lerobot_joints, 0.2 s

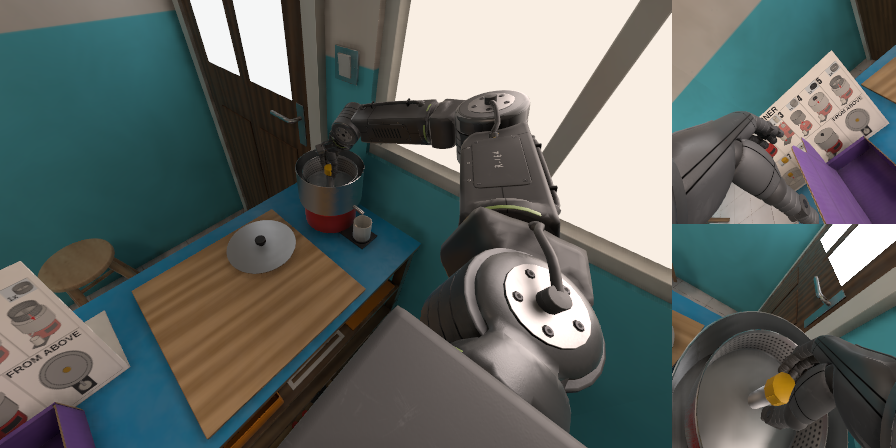R joints 101 71 -120 77 76 -41 37, 565 -524 200, -2 0 -100, 94 -35 -2, 40, tips 13 13 105, 18 66 105, 3 66 106, -11 66 102, -22 68 92. L joints 136 86 -120 125 78 -72 40, 451 346 364, 0 0 -100, -100 0 0, 81, tips 13 10 103, 18 -89 104, 3 -90 105, -11 -90 102, -24 -88 86. Torso joints 816. Base. Head -47 47. Camera 107 -59 666, 46 -50 -73, -73 -68 0
{"right_j1.pos": 101.4, "right_j2.pos": 71.3, "right_j3.pos": -120.2, "right_j4.pos": 77.4, "right_j5.pos": 76.4, "right_j6.pos": -40.8, "right_j7.pos": 36.6, "right_grip.pos": 50, "right_thumb_x.pos": 12.7, "right_thumb_y.pos": 13.1, "right_thumb_z.pos": 104.7, "right_index_x.pos": 17.6, "right_index_y.pos": 66.1, "right_index_z.pos": 105.4, "right_middle_x.pos": 3.0, "right_middle_y.pos": 65.8, "right_middle_z.pos": 105.8, "right_ring_x.pos": -10.8, "right_ring_y.pos": 65.8, "right_ring_z.pos": 102.3, "right_little_x.pos": -22.5, "right_little_y.pos": 67.7, "right_little_z.pos": 91.9, "left_j1.pos": 136.0, "left_j2.pos": 86.3, "left_j3.pos": -120.2, "left_j4.pos": 124.7, "left_j5.pos": 78.1, "left_j6.pos": -72.4, "left_j7.pos": 40.1, "left_grip.pos": 100, "left_thumb_x.pos": 12.6, "left_thumb_y.pos": 10.4, "left_thumb_z.pos": 103.3, "left_index_x.pos": 17.7, "left_index_y.pos": -89.1, "left_index_z.pos": 104.2, "left_middle_x.pos": 3.3, "left_middle_y.pos": -89.6, "left_middle_z.pos": 105.2, "left_ring_x.pos": -10.5, "left_ring_y.pos": -90.1, "left_ring_z.pos": 102.1, "left_little_x.pos": -23.7, "left_little_y.pos": -87.9, "left_little_z.pos": 85.7, "t1.pos": 816.0, "forward.pos": 0.0, "left.pos": 0.0, "turn_left.pos": 0.0, "pan.pos": -47.0, "tilt.pos": 47.0}

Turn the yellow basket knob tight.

{"right_j1.pos": 93.5, "right_j2.pos": 71.5, "right_j3.pos": -110.8, "right_j4.pos": 66.7, "right_j5.pos": 111.2, "right_j6.pos": -39.3, "right_j7.pos": -21.0, "right_grip.pos": 50, "right_thumb_x.pos": 12.5, "right_thumb_y.pos": 12.5, "right_thumb_z.pos": 104.7, "right_index_x.pos": 17.6, "right_index_y.pos": 65.8, "right_index_z.pos": 105.4, "right_middle_x.pos": 3.0, "right_middle_y.pos": 65.9, "right_middle_z.pos": 105.7, "right_ring_x.pos": -10.8, "right_ring_y.pos": 65.9, "right_ring_z.pos": 102.3, "right_little_x.pos": -23.5, "right_little_y.pos": 67.7, "right_little_z.pos": 91.9, "left_j1.pos": 136.0, "left_j2.pos": 86.2, "left_j3.pos": -120.2, "left_j4.pos": 124.6, "left_j5.pos": 78.1, "left_j6.pos": -72.3, "left_j7.pos": 40.1, "left_grip.pos": 100, "left_thumb_x.pos": 12.6, "left_thumb_y.pos": 10.4, "left_thumb_z.pos": 103.3, "left_index_x.pos": 17.7, "left_index_y.pos": -89.1, "left_index_z.pos": 104.2, "left_middle_x.pos": 3.3, "left_middle_y.pos": -89.6, "left_middle_z.pos": 105.2, "left_ring_x.pos": -10.5, "left_ring_y.pos": -90.1, "left_ring_z.pos": 102.1, "left_little_x.pos": -23.7, "left_little_y.pos": -87.9, "left_little_z.pos": 85.7, "t1.pos": 816.0, "forward.pos": 0.0, "left.pos": -0.1, "turn_left.pos": 0.0, "pan.pos": -47.0, "tilt.pos": 47.0}
